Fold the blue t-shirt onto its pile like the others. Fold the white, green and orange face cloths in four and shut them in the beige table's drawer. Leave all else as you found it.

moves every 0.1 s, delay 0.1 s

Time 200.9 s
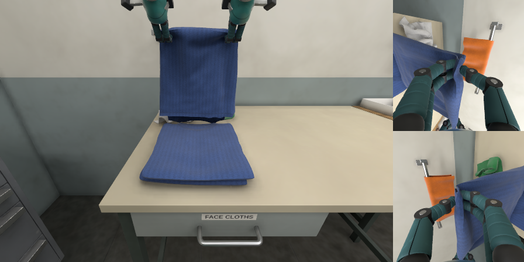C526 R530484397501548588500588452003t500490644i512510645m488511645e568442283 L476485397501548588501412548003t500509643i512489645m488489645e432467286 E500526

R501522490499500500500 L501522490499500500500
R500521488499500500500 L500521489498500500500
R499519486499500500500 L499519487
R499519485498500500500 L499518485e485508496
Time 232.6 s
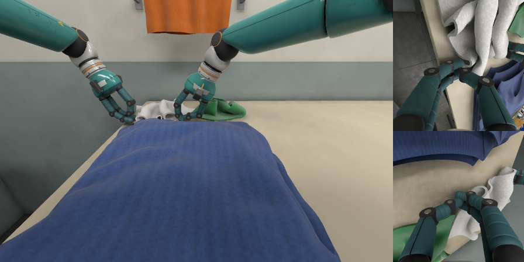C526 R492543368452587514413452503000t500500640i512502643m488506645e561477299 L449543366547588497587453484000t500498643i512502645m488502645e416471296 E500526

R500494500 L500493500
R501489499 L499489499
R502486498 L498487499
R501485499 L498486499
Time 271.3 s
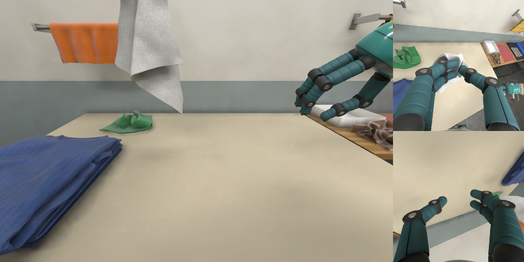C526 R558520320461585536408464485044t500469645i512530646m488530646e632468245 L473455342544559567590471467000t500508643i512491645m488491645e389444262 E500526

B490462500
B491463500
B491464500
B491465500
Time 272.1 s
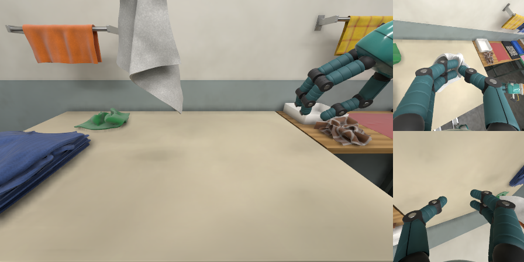C526 R558520320461585536408464485044t500469645i512530646m488530646e632468245 L473455342544559567590471467000t500508643i512491645m488491645e389444262 E500526

B493471500
B493473500
B493475500
B494477500
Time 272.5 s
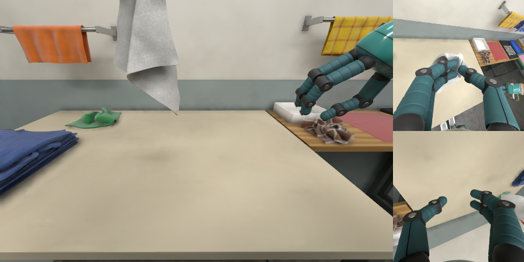C526 R558520320461585536408464485044t500469645i512530646m488530646e632468245 L473455342544559567590471467000t500508643i512491645m488491645e389444262 E500526

B494479500
B495481500
B496482500
B496484500
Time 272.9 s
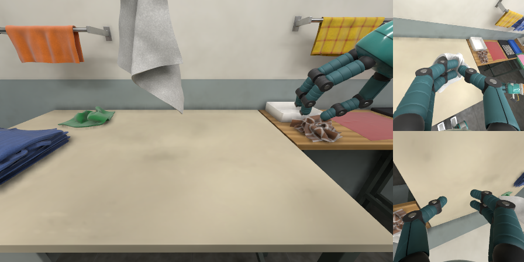C526 R558520320461585536408464485044t500469645i512530646m488530646e632468245 L473455342544559567590471467000t500508643i512491645m488491645e389444262 E500526

B496486500
B497489500
B498491500
B498493500
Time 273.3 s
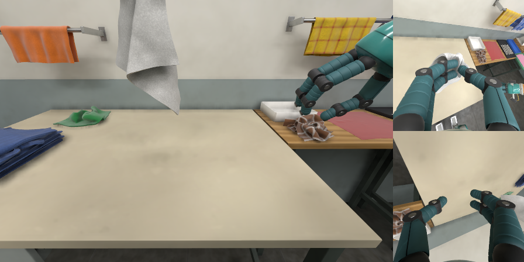C526 R558520320461585536408464485044t500469645i512530646m488530646e632468245 L473455342544559567590471467000t500508643i512491645m488491645e389444263 E500526

B498495500
B499497500
hold
hold
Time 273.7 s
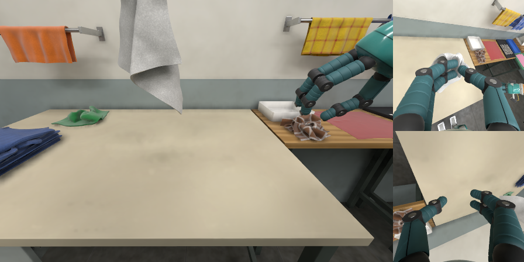C526 R558520320461585536408464485044t500469645i512530646m488530646e632468245 L473455342544559567590471467000t500508643i512491645m488491645e389444263 E500526

hold
hold
hold
hold
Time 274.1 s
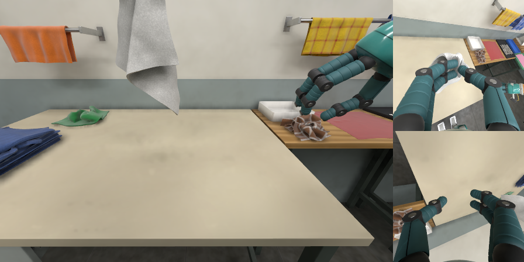C526 R558520320461585536408464485044t500469645i512530646m488530646e632468245 L473455342544559567590471467000t500508643i512491645m488491645e389444262 E500526

hold
hold
hold
hold
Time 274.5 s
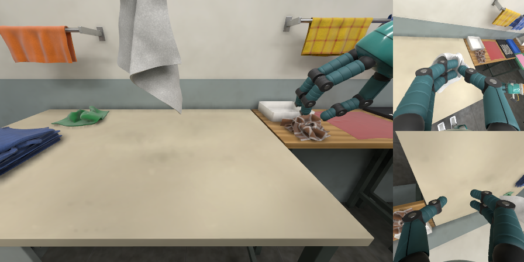C526 R558520320461585536408464485044t500469645i512530646m488530646e632468245 L473455342544559567590471467000t500508643i512491645m488491645e389443262 E500526

hold
L502503500499500500500
L505506500498500500500
L509510499497500500500
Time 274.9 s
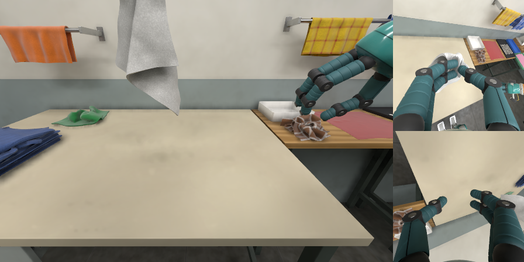C526 R558520320461585536408464485044t500469645i512530646m488530646e632468245 L473456342544560567590470468000t500508643i512491645m488491645e389444263 E500526

L512513499496500500500
L512514499496500500500
L512514499496501500500
L512514499496501501500
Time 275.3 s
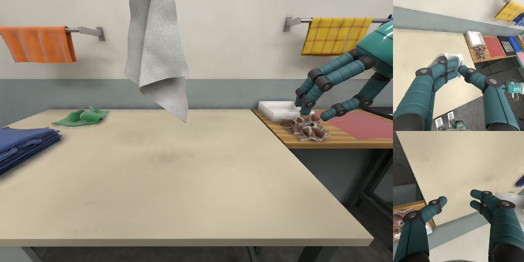C526 R558520320461585536408464485044t500469645i512530646m488530646e632468245 L478462341544564563590469469000t500508643i512492645m488491645e392445266 E500526

L511513499496500501500
L510510499496500500500
L508508499497500500500
L506507499498500500500
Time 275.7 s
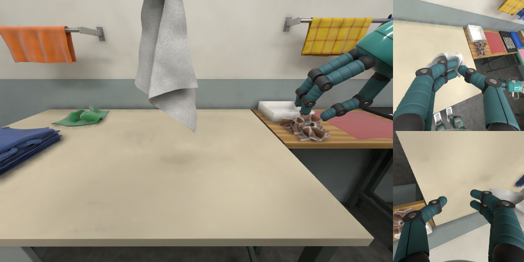C526 R558520320461585536408464485044t500469645i512530646m488530646e632468245 L483467341544568559590467471000t500508643i512492645m488491645e395446269 E500526

L503505500
L501503500499500500500
L501501500
hold
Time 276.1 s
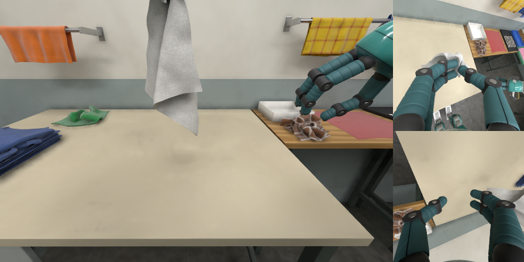C526 R558520320461585536408464485044t500469645i512530646m488530646e632468245 L484469341544569558590467471000t500508643i512492645m488491645e397447270 E500526

hold
hold
hold
hold
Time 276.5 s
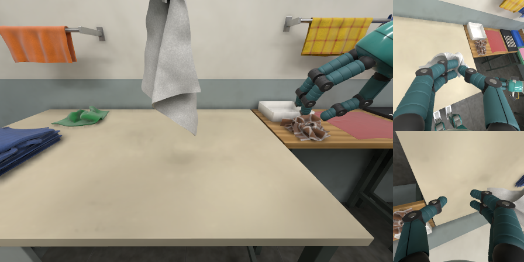C526 R558520320461585536408464485044t500469645i512530646m488530646e632468245 L484469341544569558590467471000t500508643i512492645m488491645e397447270 E500526

hold
hold
hold
hold
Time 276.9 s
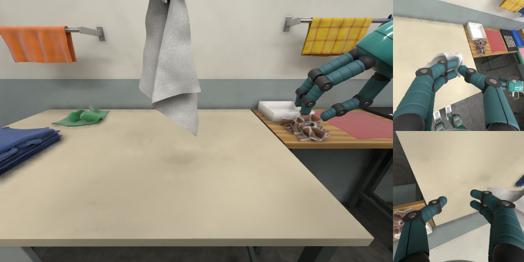C526 R558520320461585536408464485044t500469645i512530646m488530646e632468245 L485469341544569558590467471000t500508643i512492645m488491645e397447270 E500526

hold
hold
hold
hold
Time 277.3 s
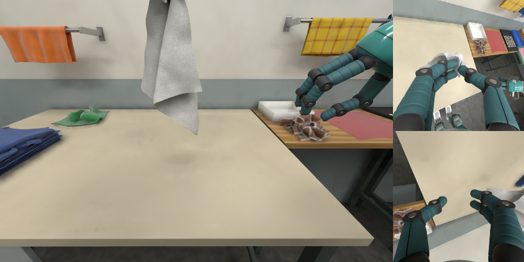C526 R558520320461585536408464485044t500469645i512530646m488530646e632468245 L484469341544569558590467471000t500508643i512492645m488491645e397447270 E500526

hold
hold
hold
hold
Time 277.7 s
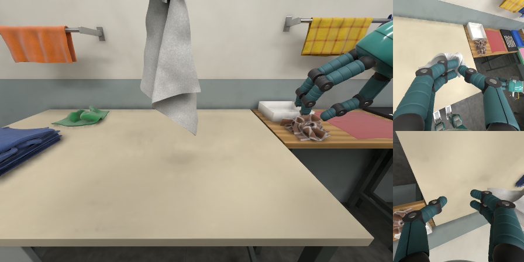C526 R558520320461585536408464485044t500469645i512530646m488530646e632468245 L484469341544569558590467471000t500508643i512492645m488491645e397447270 E500526

hold
hold
hold
hold
hold
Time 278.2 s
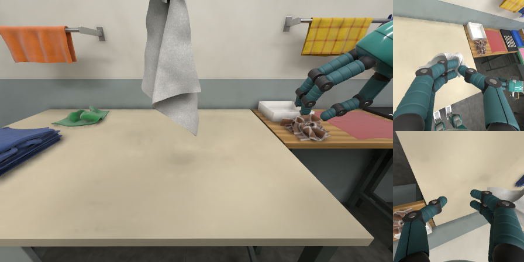C526 R558520320461585536408464485044t500469645i512530646m488530646e632468245 L484469341544569558590467471000t500508643i512492645m488491645e397447270 E500526

hold
hold
hold
hold
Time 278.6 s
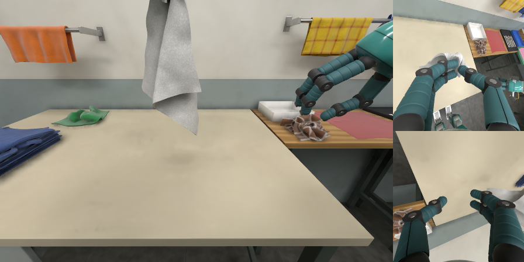C526 R558520320461585536408464485044t500469645i512530646m488530646e632468245 L484469341544569558590467471000t500508643i512492645m488491645e397447270 E500526

hold
hold
hold
hold
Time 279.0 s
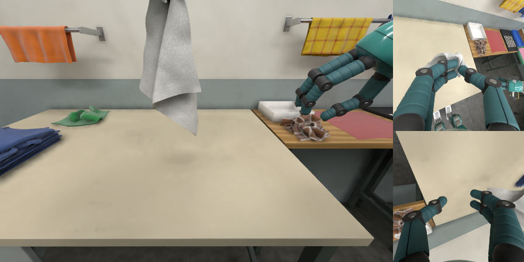C526 R558520320461585536408464485044t500469645i512530646m488530646e632468245 L484469341544569558590467471000t500508643i512492645m488491645e397447270 E500526

R499500502501498501500
R497499503503495503500t500501500
R495498505504492504500i500499500m500499500
R494498506505490505500
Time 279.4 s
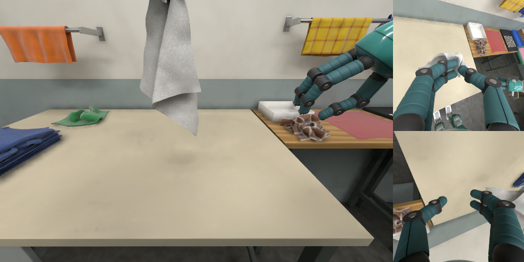C526 R557520320458584536409463481044t500469645i512530646m488530646e632469244 L484469341544569558590467471000t500508643i512492645m488491645e397447270 E500526

R493498507505489506500t500504499i500497499m500497499
R493498507505490506500t500501500i500500501m500500501
R493498507506490506500t500503500i500498500m500498500
R493497507506489506500t500499500i500501500m500501500
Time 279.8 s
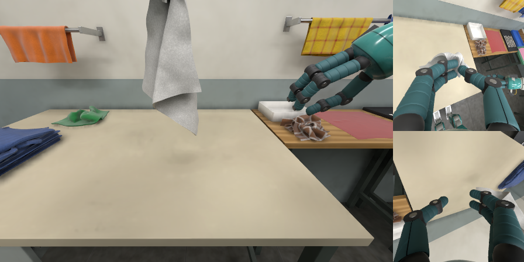C526 R554519323446577534417458465039t500472645i512529646m488528646e632472245 L484469341544569558590467471000t500508643i512492645m488491645e397447270 E500526

R492498507505489506500t500499500i500499500m500499500
R492498507506489506500t500500501
R493499506506489506500i500499500m500499500
R493498506505490506500t500500501
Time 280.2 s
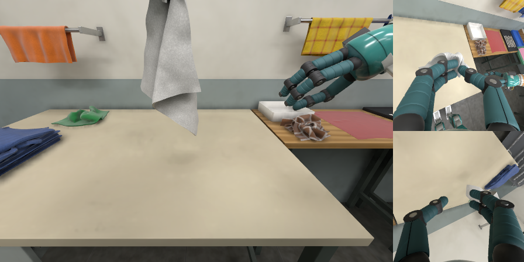C526 R550518326434569530428454447040t500471645i512528647m488528647e630478246 L484469341544569558590467471000t500508643i512492645m488491645e397447270 E500526

R492499507505490506500t500501500i500498500m500498500
R492499507506489506500i500499500m500499500
R492499507506489506500i500498500m500498500
R492499506505489506500t500502499i500499500m500499500
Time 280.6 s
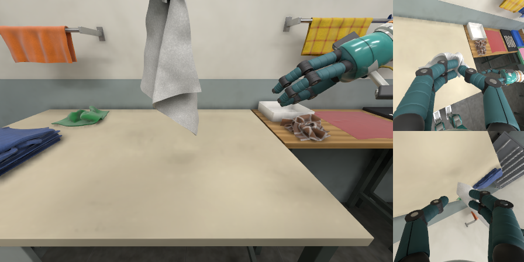C526 R547517329423560524443453433038t500472646i512527647m488527647e627485249 L484469341544569558590467471000t500508643i512492645m488491645e397447270 E500526

R491499506505489506500t500501499i500499500m500499500
R491499506505490506500t500501500
R491499506506490506500i500499500m500499500e487509512
R491499506506490506500
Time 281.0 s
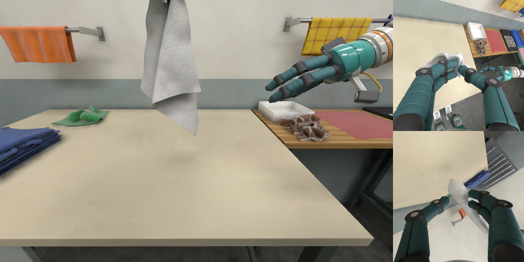C526 R543516331415550514460454421035t500474645i512526646m488526646e621492254 L484469341544569558590467471000t500508643i512492645m488491645e397447270 E500526

R490499506507492506500t500504499i500497499m500497499
R488498507509494507500t500501500i500500501m500500501
R488499507509496508500t500504499i500498500m500498500
R487499507509497508500t500499500i500501500m500501500
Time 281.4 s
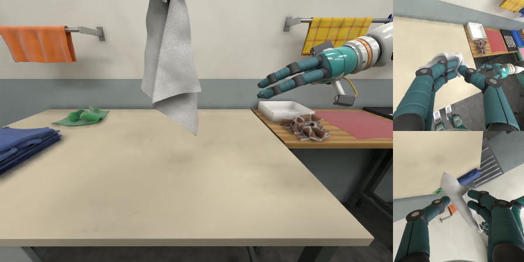C526 R538515334409540508475461412032t500476645i512525646m488524646e615497259 L484469341544569558590467471000t500508643i512492645m488491645e397447270 E500526

R487500506510497508500i500499500m500499500
R487500506510496508500t500500501
R486499506510496508500t500500501i500499500m500499500
R485498507510497509500
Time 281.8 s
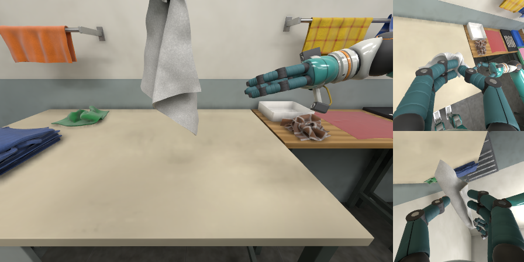C526 R532514337404527508484471405032t500475645i512524647m488524647e609503261 L484469341544569558590467471000t500508643i512492645m488491645e397447270 E500526

R486500506510497509500i500499500m500499500
R486500506510497508500t500501499
R485499506510497508500i500499500m500499500
R485499506509496508500t500501500i500499500m500499500e474510508
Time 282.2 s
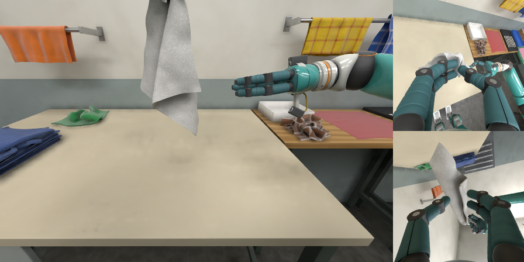C526 R526513340401513506492485401031t500476646i512524647m488523647e600508264 L484469341544569558590467471000t500508643i512492645m488491645e397447270 E500526

R488500505508497507500e471512507
R490500503507498505500e471513504
R493499502505498504500i500499500m500499500e472512503
R495502501503499503500e474511502
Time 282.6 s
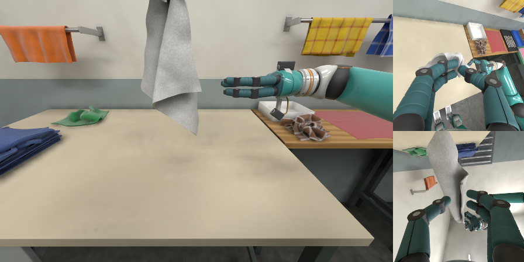C526 R520513342400502502498498400029t500477646i512523647m488523647e588513267 L484469341544569558590467471000t500508643i512492645m488491645e397447270 E500526

R497502501e484507500
hold
hold
hold
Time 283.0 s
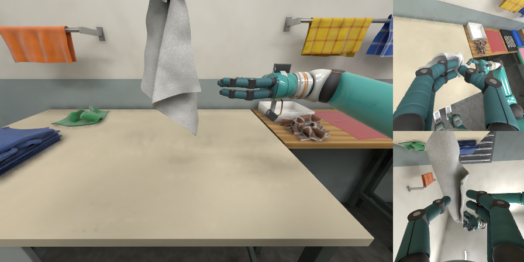C526 R519513342400500501499500400028t500477646i512522646m488522646e581516267 L484469341544569558590467471000t500508643i512492645m488491645e397447270 E500526

hold
hold
R497500499
R493499499t500501500
R489499499
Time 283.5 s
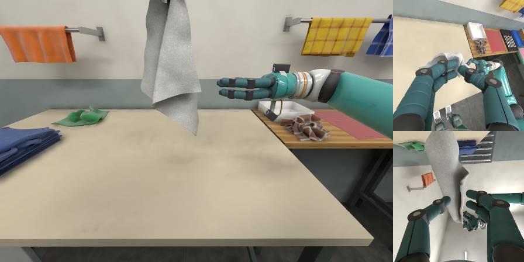C526 R518513342400500501499500400028t500477646i512522646m488522646e581517267 L485469341544569558590467471000t500508643i512492645m488491645e397447270 E500526

R487498499
R485498499i500499500m500499500
R485499499t500501500m500499500
R485499499
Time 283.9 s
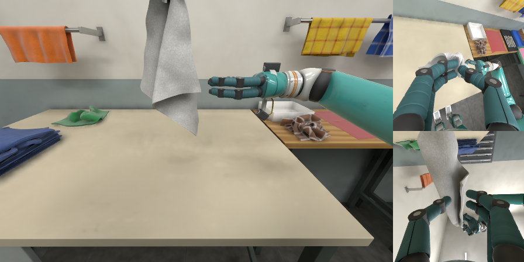C526 R512512342400500501499500400027t500478646i512522646m488522646e578518267 L484469341544569558590467471000t500508643i512492645m488491645e397447270 E500526

R485499498
R485498498i500499500m500499500
R487498499
R489498499
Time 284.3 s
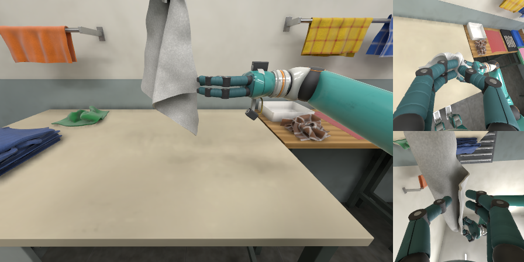C526 R506512341400500501499500400025t500479646i512521646m488521646e575519267 L484469341544569558590467471000t500508643i512492645m488491645e397447270 E500526

R490499499
R493500499
R495500500
hold
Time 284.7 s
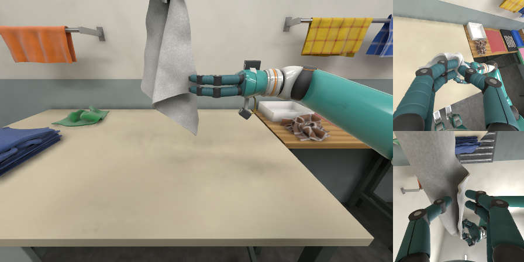C526 R502511341400500501499500400025t500479646i512520646m488520646e573519267 L484469341544569558590467471000t500508643i512492645m488491645e397447270 E500526

hold
hold
hold
hold
